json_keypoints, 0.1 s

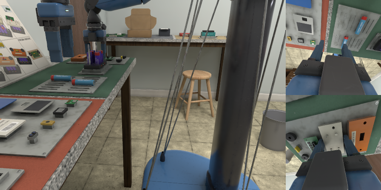R 485 -182 819, 0 0 -100, 100 0 0, 63. L 423 273 906, 0 0 -100, 1 -100 0, 58. Base. Camera 156 806 1001, 10 -93 -35, -99 -11 0
{"right": {"points": [484.3, -182.7, 939.3, 443.1, -182.4, 819.1, 526.5, -182.5, 819.5]}, "left": {"points": [423.6, 272.9, 1025.8, 423.8, 233.7, 905.8, 422.8, 311.9, 905.8]}, "base": [0.0, 0.0, 0.000]}

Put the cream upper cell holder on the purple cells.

{"right": {"points": [483.9, -182.8, 939.0, 448.2, -182.6, 818.8, 520.7, -182.6, 819.1]}}
